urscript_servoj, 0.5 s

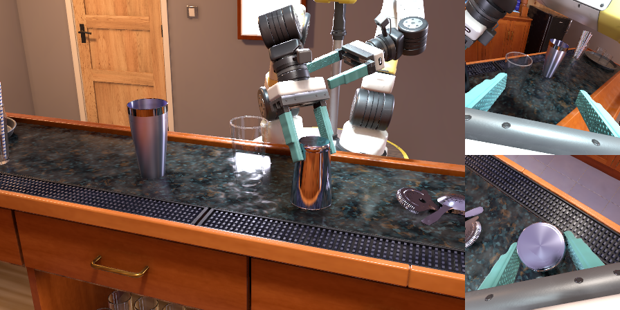R joints -32 44 -29 50 30 68 138, 774 110 127, 34 38 -86, 75 -66 1, 68. L joints 10 -15 -2 129 76 54 76, 503 65 220, 61 -74 -29, -75 -65 8, 110. Camera 1679 286 484, -87 -33 -37, -35 94 -1
servoj([-0.5592, 0.7656, -0.5083, 0.8647, 0.5290, 1.1861, 2.4033]) # right
rq_move(98) # right
servoj([0.1710, -0.2705, -0.0333, 2.2486, 1.3235, 0.9466, 1.3263]) # left
rq_move(0) # left

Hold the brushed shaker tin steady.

servoj([-0.4869, 0.7439, -0.6004, 0.6934, 0.4832, 1.2862, 2.5831]) # right
rq_move(121) # right
servoj([0.1505, -0.2560, -0.0049, 2.2576, 1.3662, 0.8980, 1.3048]) # left
